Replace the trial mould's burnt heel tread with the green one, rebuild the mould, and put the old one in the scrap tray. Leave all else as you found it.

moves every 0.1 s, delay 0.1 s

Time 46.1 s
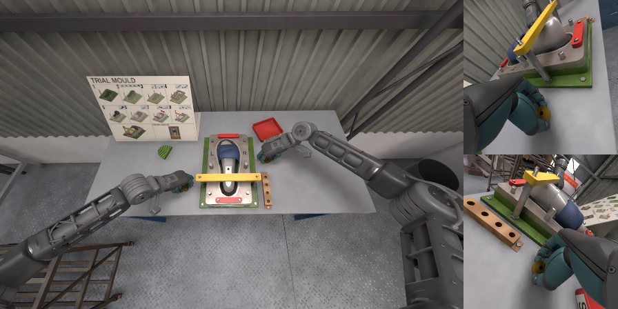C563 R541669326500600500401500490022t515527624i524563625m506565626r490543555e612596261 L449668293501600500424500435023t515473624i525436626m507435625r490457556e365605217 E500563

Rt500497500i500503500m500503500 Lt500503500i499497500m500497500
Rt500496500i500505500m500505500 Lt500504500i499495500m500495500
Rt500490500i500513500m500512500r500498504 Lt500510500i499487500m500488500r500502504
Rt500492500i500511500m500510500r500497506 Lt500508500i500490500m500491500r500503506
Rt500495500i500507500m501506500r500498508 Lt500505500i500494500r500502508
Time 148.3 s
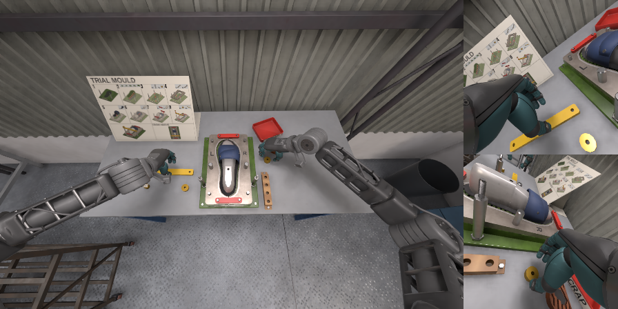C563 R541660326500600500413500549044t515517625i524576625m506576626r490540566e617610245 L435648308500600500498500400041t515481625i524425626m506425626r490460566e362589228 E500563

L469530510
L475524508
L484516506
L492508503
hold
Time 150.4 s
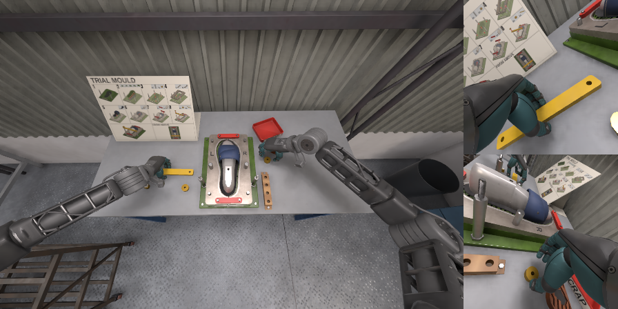C563 R541660326500600500413500549044t515517625i524576625m506576626r490540566e617610245 L424669312500600501497501400034t515478625i524429626m506429626r490460566e361592225 E500563

Li500507500m500506500
Lt500494500i500507500m500506500
Lt500494499i500501499m500500499
Lt500493498i499505498m500503498r500499499
Lt501482494i498510496m500508496r500500497
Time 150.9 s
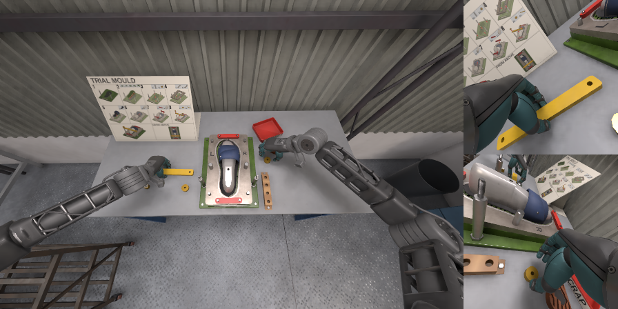C563 R541660326500600500413500549044t515517625i524576625m506576626r490540566e617610245 L424669312500600501497501400025t515473625i524433626m506433626r490460566e361592225 E500563

Lt503474491i497517495m499515494
Lt503472490i498517495m499515494r500500497
Lt503473490r500500497
hold
Lr500500497
Lr500499497
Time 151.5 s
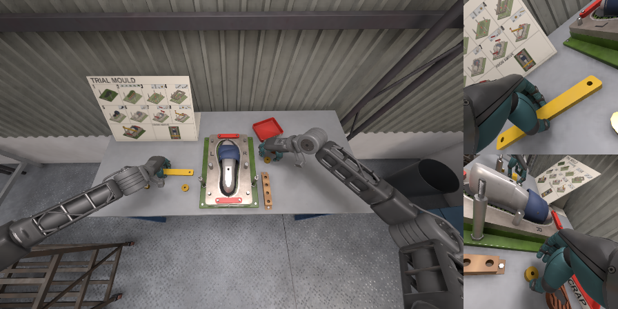C563 R541660326500600500413500549044t515517625i524576625m506576626r490540566e617610245 L424669312500600501497501400022t515472624i524435626m506435625r490460561e361592225 E500563

L501499499
L501495499r500499497
L501488500
L504475501
L509465501r500499499
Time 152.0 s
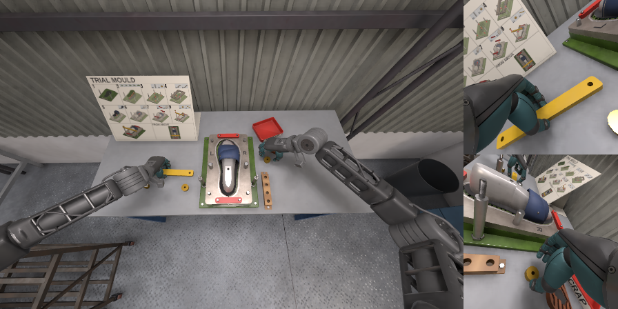C563 R541660326500600500413500549044t515517625i524576625m506576626r490540566e617610245 L425667311500600500497500400022t515472624i525435626m506435625r490459557e361592225 E500563

L520459497
L530460493e504497513
L536462492
L537465493500499500500
L539467492
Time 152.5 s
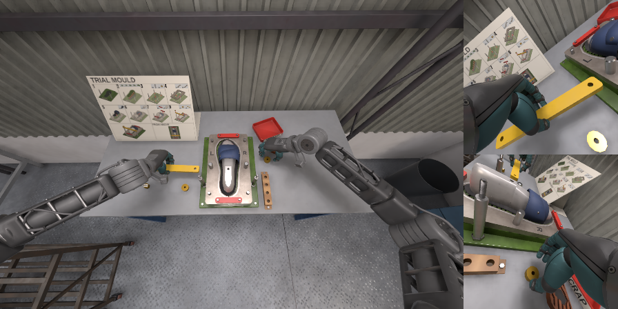C563 R541660326500600500413500549044t515517625i524576625m506576626r490540566e617610245 L437648309500600501497501400022t515472624i525435626m506435625r490458556e362590229 E500563

L541469491
L542472491
L543475491e527512537
L546481490500499499500e532512538
L548487490e538514538
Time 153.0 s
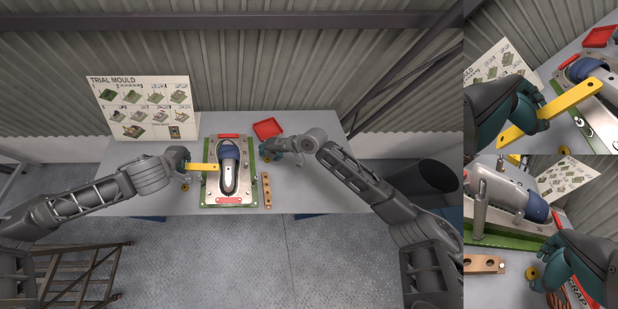C563 R541659326500600500413500549044t515517625i524576625m506576626r490540566e617610245 L459632303500600501498501400022t515472624i525435626m506435625r490458556e373597246 E500563

L549493489e542515536
L549497489e545514533
L548498489e547512529
L545499490500499500500e546510524
L534501492e535507516
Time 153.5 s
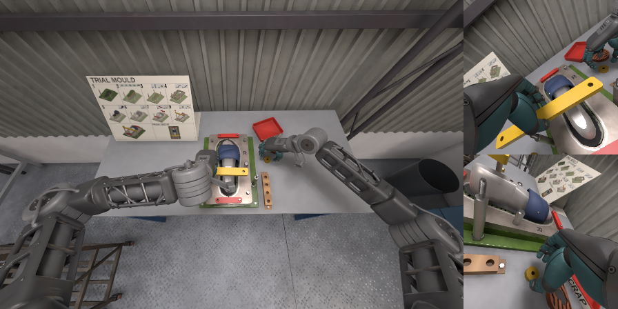C563 R541659326500600500413500549044t515517625i524576625m506576626r490540566e617610245 L485629297500600501499501400022t515472624i525435626m506435625r490458556e396605264 E500563

L522503495e522504509
L510503497
hold
hold
L499498501
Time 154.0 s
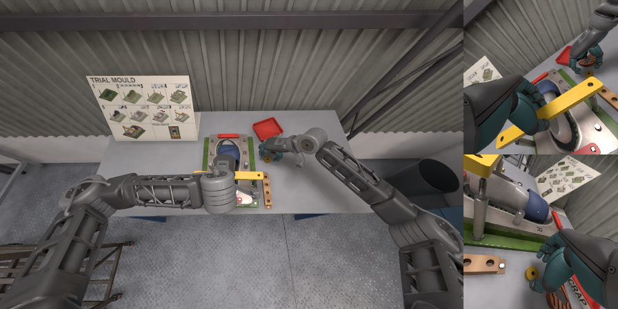C563 R541659326500600500413500549044t515517625i524576625m506576626r490540566e617610245 L496631294500600501500501400022t515472624i525435626m506435625r490458556e407607269 E500563

hold
hold
L499501503499499499500t504472490m500513495r500499499
L499505505499498499500
L499506504
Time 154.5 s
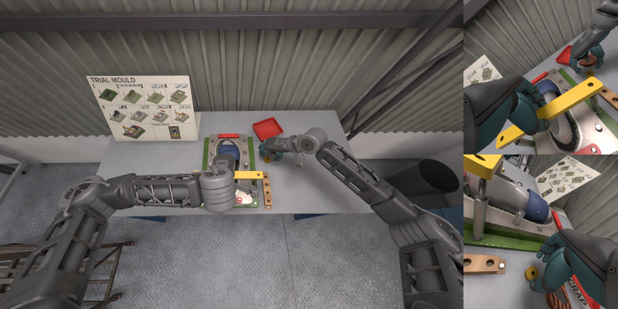C563 R541659326500600500413500549044t515517625i524576625m506576626r490540566e617610245 L496632295501600500501500400022t515472624i525435626m507435625r490457556e406607269 E500563

L500505501
L499502499
L499500498
L499498501
L499498504
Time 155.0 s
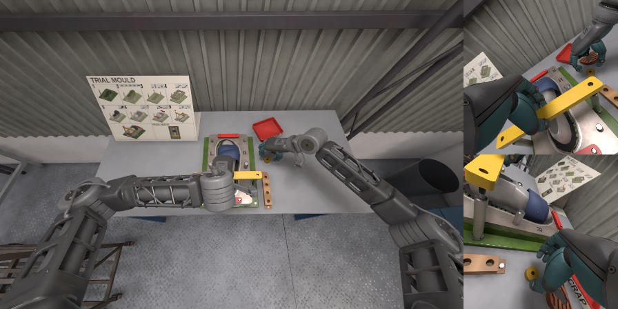C563 R541659326500600500413500549044t515517625i524576625m506576626r490540566e617610245 L496634295501600500501500400022t516472624i525435626m507435625r490457555e406608268 E500563

L501498504
L502498502
L502498499
L501498498
L500499499
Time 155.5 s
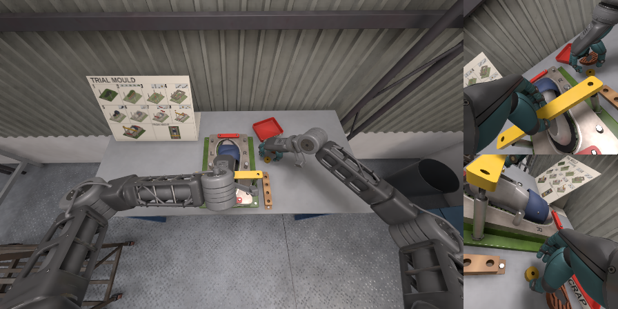C563 R541659326500600500413500549044t515517625i524576625m506576626r490540566e617610245 L496634295501600500501500400022t516473624i525436626m507435625r490457555e406609268 E500563

L498500501
L498502501
L499503501
hold
hold
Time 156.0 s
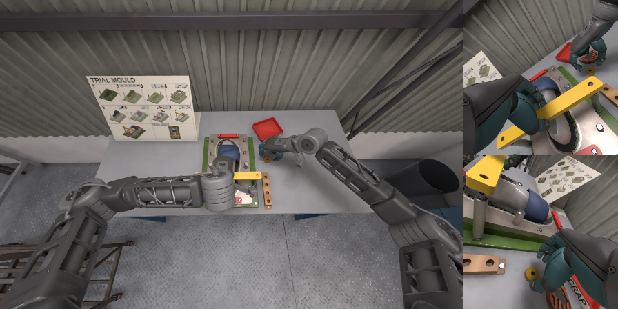C563 R541659326500600500413500549044t515517625i524576625m506576626r490540566e617610245 L496636295501600500501500400022t516473624i525436626m507435625r490457555e406609267 E500563

hold
L500501501
L500504501
L500505500500500501500
L500503499
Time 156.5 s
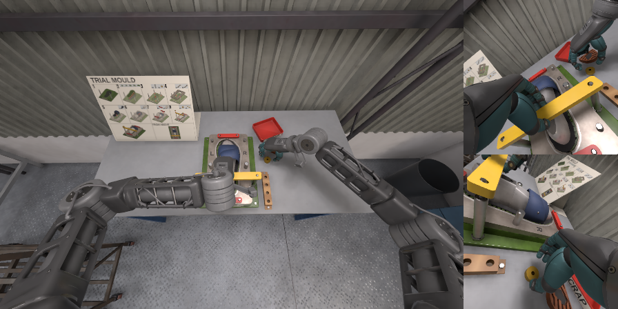C563 R541659326500600500413500549044t515517625i524576625m506576626r490540566e617610245 L496638296501600500501500400022t516473624i525436626m507435625r490457555e405610267 E500563

L500502500
L500502501
L500501501
L500500500
hold
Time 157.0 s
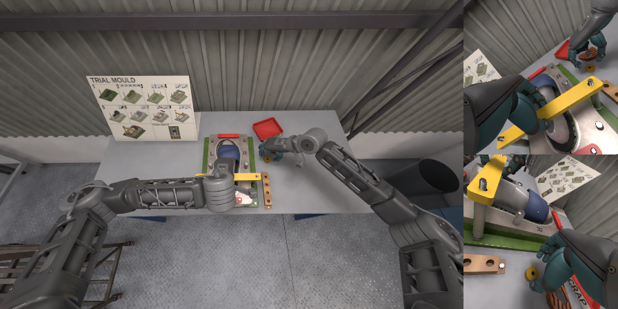C563 R541659326500600500413500549044t515517625i524576625m506576626r490540566e617610245 L496640295500600500501500400022t516473624i525436626m507435625r490457555e406610266 E500563

hold
hold
L500500501t502485496i498508498m499507498
Lt500499500i500501500m500501500
Lt500502500i500498500m500498500
Lt500504500i500496500m500496500
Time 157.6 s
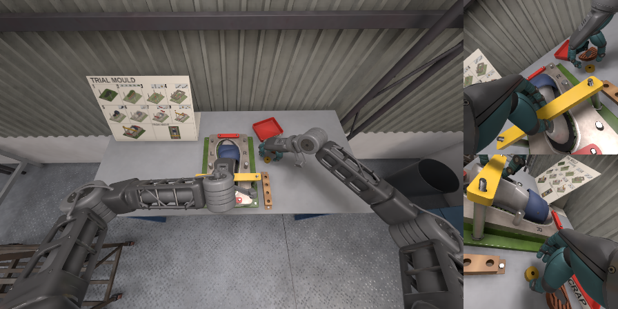C563 R541659326500600500413500549044t515517625i524576625m506576626r490540566e617610245 L496640296501600500501500400024t515474625i525435626m507435626r490457555e405611266 E500563

Lt500509499i500489499m500489499r500501503
Lt500509500r500501505
Lt500505500i499493500m499494500r500501505
Li499498500r500501505
Lt500498500r500501505
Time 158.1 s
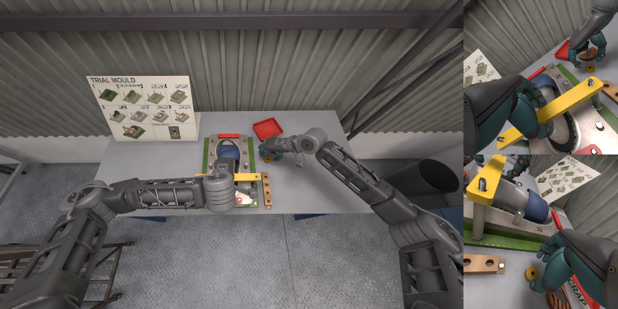C563 R541659326500600500413500549044t515517625i524576625m506576626r490540566e617610245 L496640296500600500501500400044t515483624i524424625m507424625r490458560e405611266 E500563

Li500501500r500501505
Lr500501503
Lr500501502
L500496500
L500488500
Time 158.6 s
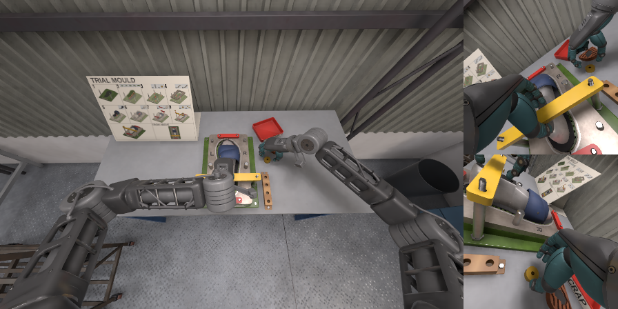C563 R541659326500600500413500549044t515517625i524576625m506576626r490540566e617610245 L496640296500600500501500400042t515482624i524425625m506424625r490460566e405611266 E500563

L495483500500503500500t500501500i500499500m500499500e494489503
L486482499500509500500
L471486499500518500500
L456491498500527500500
L448494497500533500500
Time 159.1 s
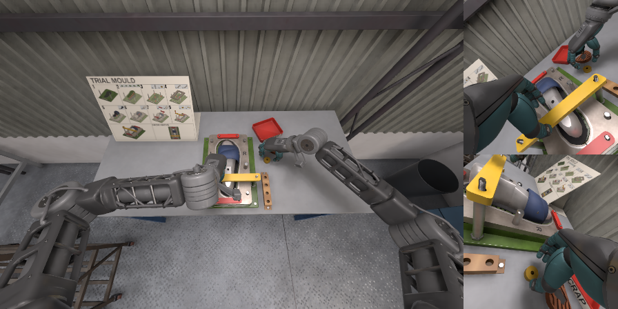C563 R541660327500600500413500549044t515517625i524576625m506576626r490540566e617610245 L487632295500600500481500402043t515482624i524424625m506424625r490460566e396605264 E500563

L446494496499534500500
L448498497499533500500
L452506498500531499500
L460520498500525499500
L472536499500518500500
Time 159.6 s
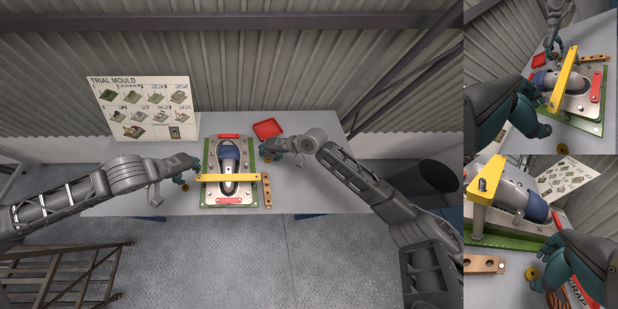C563 R541660326499600500413500549044t515517625i524576625m506576626r490540566e618610245 L459633294500600500429500430043t515482624i524424625m506424625r490460566e364588235 E500563

L481547499500513500500
L484550499500511500500
L485543499500509500500
L489532499501507500500
L494519500501504500500
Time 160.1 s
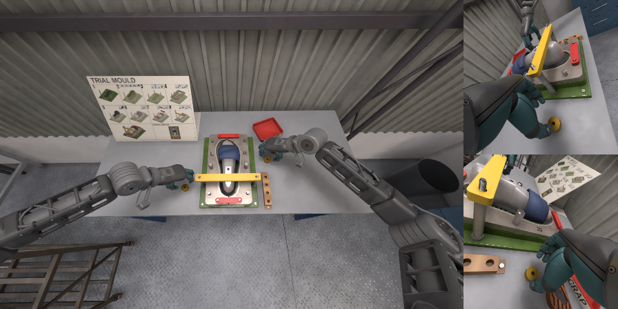C563 R541660326500600500413500549044t515517625i524576625m506576626r490540566e617610245 L449656293500600500415500447044t515482624i524424625m506424625r490460566e360588226 E500563

L498508500
hold
hold
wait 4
L500499500
hold
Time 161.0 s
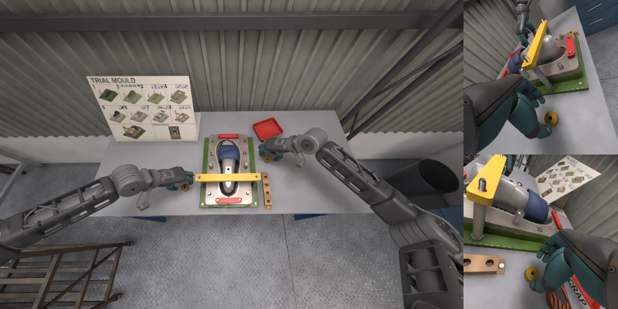C563 R541660326500600500413500549044t515517625i524576625m506576626r490540566e617610245 L448660293500600500414501449044t515482624i524424625m506424625r490460566e360589225 E500563

hold
hold
R500507500 L500511498
R501513500 L499521497499500501500
R501516500 L499521498
R500516500 L500515499t500495500i500505500m500505500e502504503
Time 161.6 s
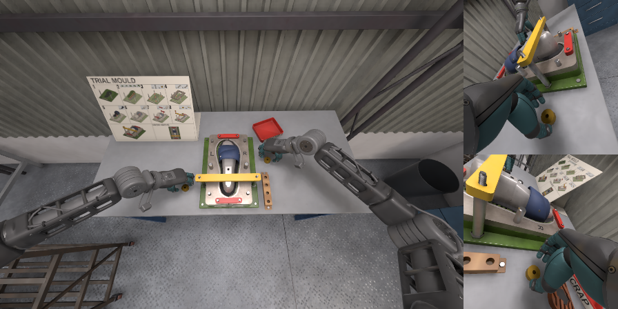C563 R541662326500600500413500549044t515517625i524576625m506576626r490540566e617611245 L448664293500600500414500449044t515482624i524424625m506424625r490460566e361590226 E500563

R499514500 L500509500e501501503
R500510500 Lt500495500i500505500m500505500
R501505500 L500500500t500496500i500505500m500505500
Lt500496500i500505500m500505500
Lt499496500i500505500m500505500
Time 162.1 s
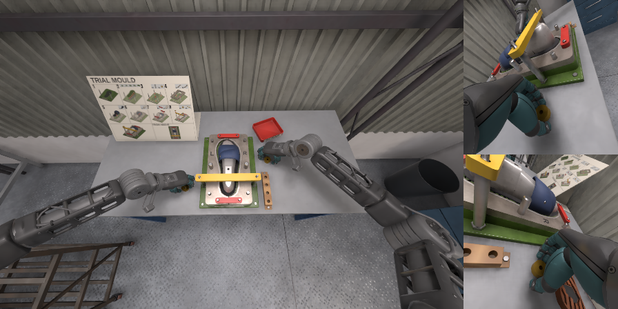C563 R541668326500600500413500549044t515517625i524576625m506576626r490540566e616613244 L448668293500600500414499449032t516477624i524430625m506429625r490460566e362591227 E500563

Rt500506500i500495500m500494500 Lt499496500i500506500m500505500
Lt499500500i500506500m500506500
Ri500495500m500494500 Lt501494499i499503499m500503499
Rt500505500i500495500m500494500 Lt502482495i498506498m500507497r500500497
Rt500504500i500495500m500494500 Lt503471490i498510496m500510495
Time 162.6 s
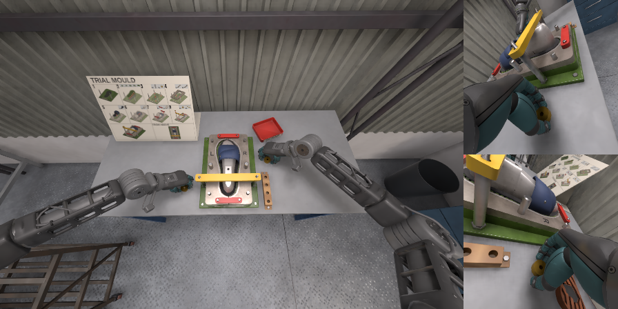C563 R541669326500600500413500549033t515523625i524572625m506570626r490540566e616613244 L448668293500600500414499449025t515476625i524436626m506435626r490460566e361591226 E500563

Rt500504500i500495500m500494500 Lt503471489i498512495m499512494r500500497
Rt499500500i500495500m500499499 Lt503471490i498515495m499514494r500500497
Ri500495500 Lt503473490m499515493r500500497
Ri500495500 Lm500515494
Rt501513497i500497499m500493498r500500499 Lr500499497
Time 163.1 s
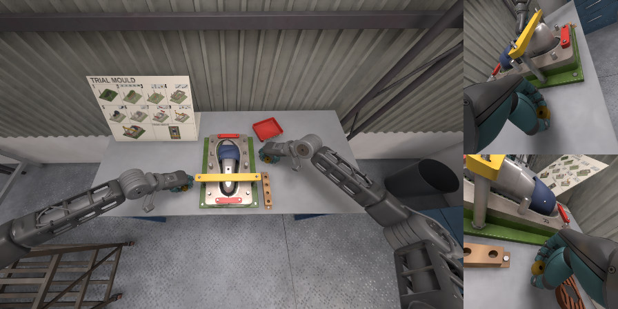C563 R541668326500600500413500549027t515524625i524565626m506566625r490540566e616613244 L448668293499600500414499449022t515472624i524435625m506434625r490460561e361591226 E500563

Rt503522494i499494498m500489497r500500497
Rt502517496i499497498m500493498
Rt502517496i499494498m500491497r500500497 Lr500499498
Rt501519494i499492497m499489496r500500497
Rt502520494
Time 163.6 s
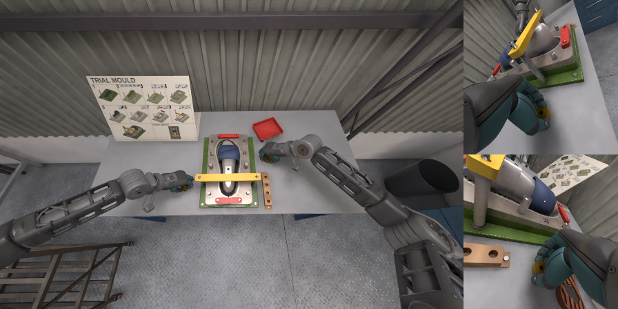C563 R541668326500600500413500549023t516527624i524564625m507565625r490540563e616613244 L448668293500600500414499449022t516472624i524435625m506435625r490459558e361591227 E500563

Rr500500497 Lt502473490r500499498
Rr500501497
R500498500 L500498500
R499490499 L501488500500501500500
R497479497500498500500t501520494r500501498 L503475501500502500500
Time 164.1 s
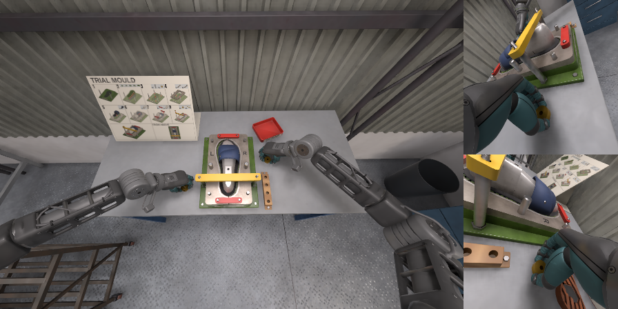C563 R541668326500600500413500549022t516527624i524564625m506565625r490541558e616613244 L448668293500600500414499449022t515472624i524435625m506435625r490457556e361591226 E500563

R493468489500494500500 L507462502500505500500
R487462480500491500500t501521493i498491497m500488495 L512453502500508500500
R483461474500489500500t501524492i498490497m500486494r500501499 L516449503500510500500
R482462472500487500500t502526491i498488497m500485494 L518450503500511500500
R482462471499486500500t502527490i498488496m499484493r500501499 L524454504500515499500
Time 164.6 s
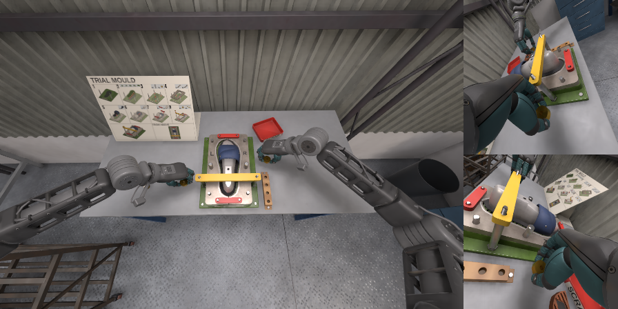C563 R536652318500600500408500538022t516527624i524564625m506565625r490542556e619608245 L453647293499600500409499459022t515472624i524435625m506435625r490457555e361587229 E500563

R482463470499487500500 L530460504499519499500e515504533
R482464471500487500500 L531474504499519500500e519505536
R482468471500486500500 L527487504500517500500
R483479474499488501500 L517500502500511500500
R486491479499491501500 L506508500
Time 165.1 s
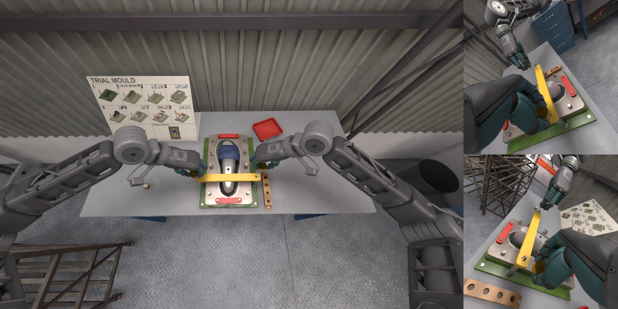C563 R526632302500600501401500513022t516528624i523564625m505565625r490543556e619604248 L467629295500600500400500490022t515472624i524435625m506435625r490457555e369589245 E500563

R492501487499495500500 L500508499500501500500
R497507495500498500500
R500507500
hold
R500500500
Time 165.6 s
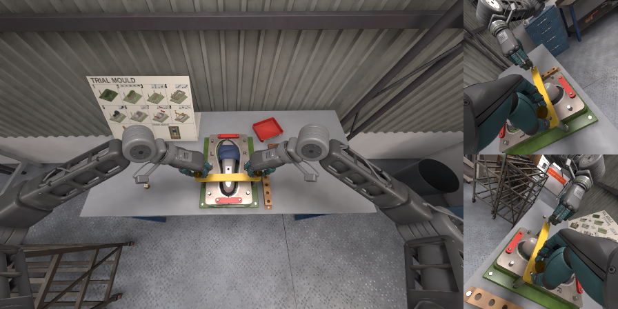C563 R522632296500600500400500504022t516528624i523564625m505565625r490543556e618605248 L469632295500600500400500494022t515472624i524435625m506435625r490457555e371590246 E500563

hold
hold
R500500499 L500502500
R500501498 L500504500
R500502498 L500505500
R500503499t501527490 L500505500
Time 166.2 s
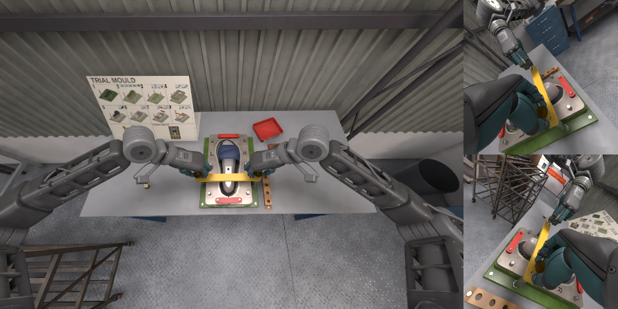C563 R522632296500600500400500504022t516528624i523564625m505565625r490543556e618605248 L469633295500600500400500494022t515472624i524435625m506435625r490457555e371591246 E500563

R500503500 L500503499
R500504500 L500501498
R500503498 L499501498
R500501497 L498501500
R499499499 L499501502
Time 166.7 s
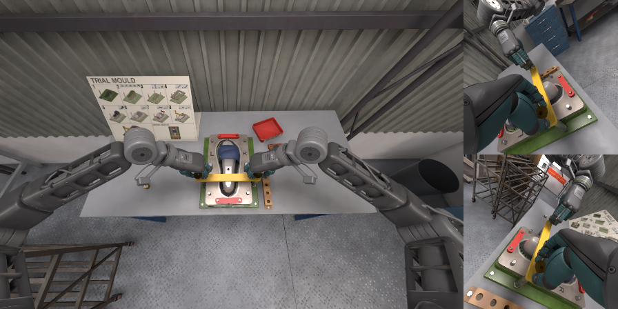C563 R522634295500600500400500504022t515528624i523564625m505565625r490543556e619605247 L469634295500600500400500494022t515472624i524435625m506435625r490457555e370591245 E500563

R498499501 L500501503
R499500503 L501501502
R500500503 L503501501
R502500502 L503501499
R503500501 L502501498
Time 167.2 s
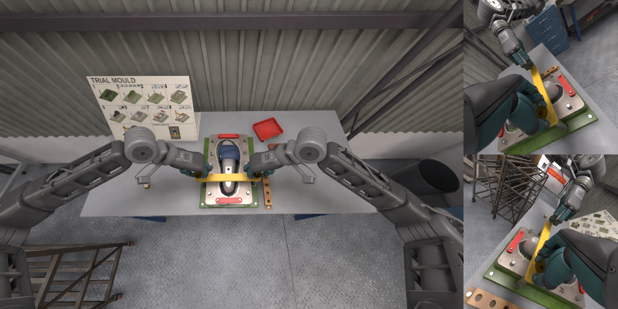C563 R522634296500600500400500504022t515528624i523564625m505565625r490543556e618605248 L469634295500600500400500494022t515472624i524436625m506435625r490457555e371591246 E500563

R503500499 L500503498
R502500497 L499504499
R500501498
R498502499
Rt501526490m500483492
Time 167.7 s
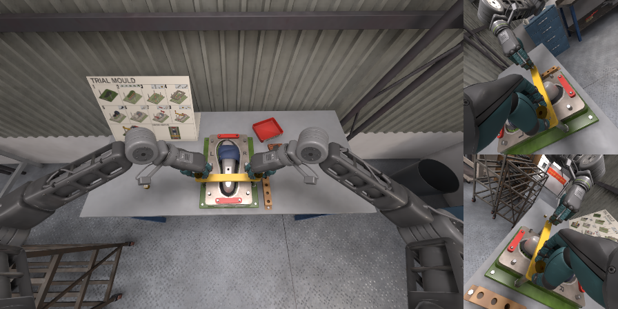C563 R523634295500600500400500504022t515528624i523564625m505565625r490543556e619605247 L469634295500600500400500494022t515472624i524436625m506435625r490457555e371591246 E500563

R499501499
hold
hold
R500500500
hold
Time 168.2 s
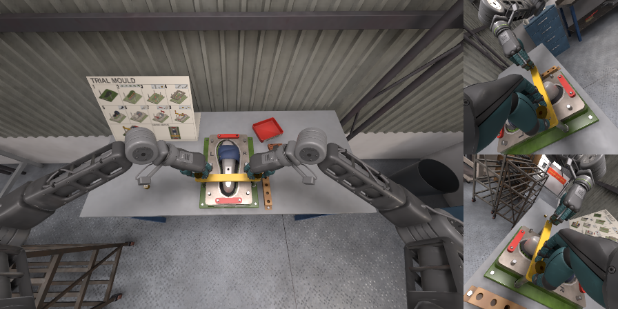C563 R522635295500600500400500504022t515527624i523563625m506565625r490543556e619606247 L469634295500600500400500494022t515472624i524436625m506435625r490457555e371591246 E500563

L499502499
L499499499
L499496499
L499494500
L500494501
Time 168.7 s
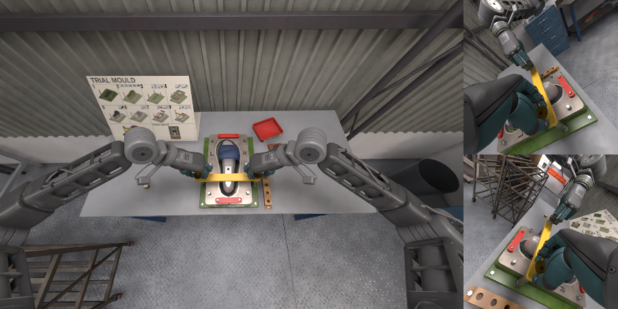C563 R522635295500600500400500504022t514527624i523563625m506565625r490543556e619606247 L469633295500600500400500494022t515472624i524436625m506435625r490457555e371591246 E500563

hold
L500499500
hold
hold
L500502500
L500505500
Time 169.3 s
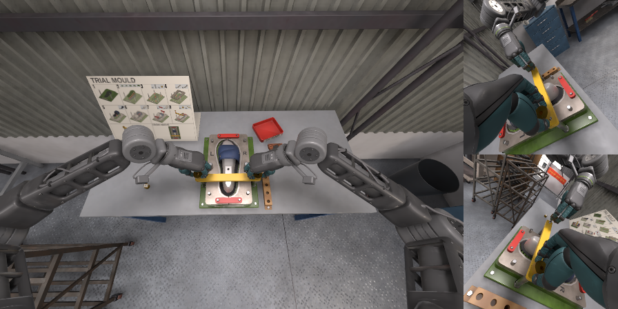C563 R522635295500600500400500504022t514527624i523563625m506565625r490543556e619606247 L469632295500600500400500494022t515472624i524436625m506435625r490457555e371591246 E500563

L500506500
L500504500
L500502499
L500501498
L499501498
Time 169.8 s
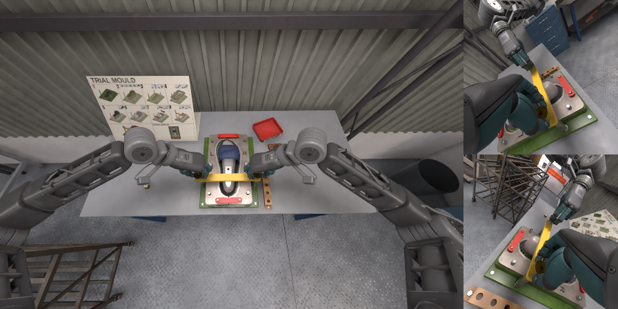C563 R522635295500600500400500504022t514527624i523563625m506565625r490543556e619606247 L469634295500600500400500494022t515472624i524436625m506435625r490457555e371591246 E500563

L498501500
L498501502
L499501503
L500501503
L501501502
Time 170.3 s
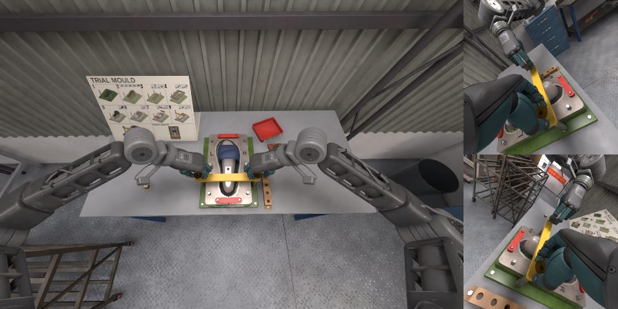C563 R522635295500600500400500504022t514527624i523563625m506565625r490543556e619606247 L469634295500600500400500494022t515472624i524436625m506435625r490457555e371591246 E500563

Rt503527491i499490497 L502501500
L501501498
L500501499
L498502500
hold
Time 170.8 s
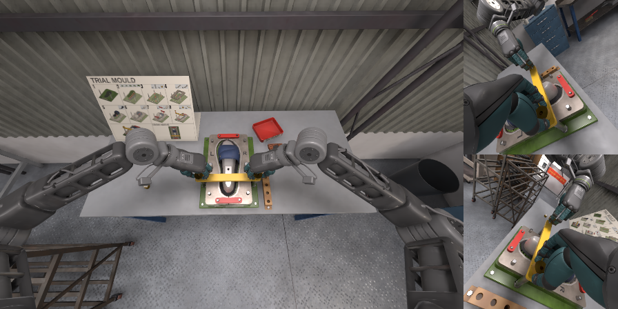C563 R522635295500600500400500504022t515527624i524563625m506565625r490543556e619606247 L470634294500600500400500494022t515472624i524436625m506435625r490457555e371592246 E500563

hold
hold
R500502500 L500502500
R500504500500501500500 L500504500500501500500
R500503500499510500500 L500503500500510500500
